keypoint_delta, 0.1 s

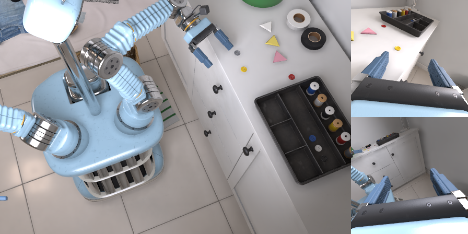R -481 1033 138, 97 23 2, -1 12 -99, 94. L 143 1045 667, 67 30 -68, -70 -7 -71, 94. Camera 1084, 0 92 39, 100 0 0

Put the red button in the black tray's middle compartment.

R500500500 L500500500
